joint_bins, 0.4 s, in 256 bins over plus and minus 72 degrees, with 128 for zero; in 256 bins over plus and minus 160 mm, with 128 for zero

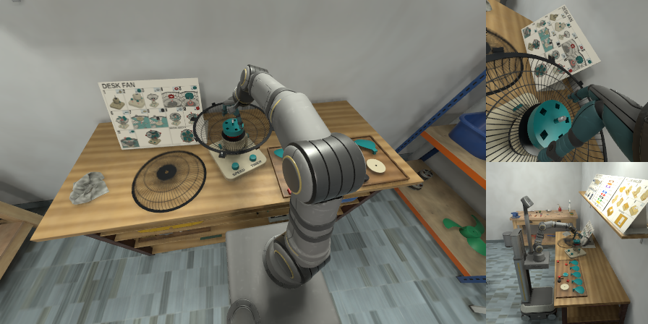R joints -23 9 -17 92 21 47 -34, 525 113 206, 0 -2 -100, 86 50 -1, 81, tips 14 -17 100, 18 92 103, 3 96 102. Torso joints 492. Base. Head -9 53. Camera 13 148 607, 60 -9 -79, -15 -99 0

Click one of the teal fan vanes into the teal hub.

128 128 128 127 127 130 129 255 127 128 128 128 128 128 128 128 128 128 128 128 128 128 128
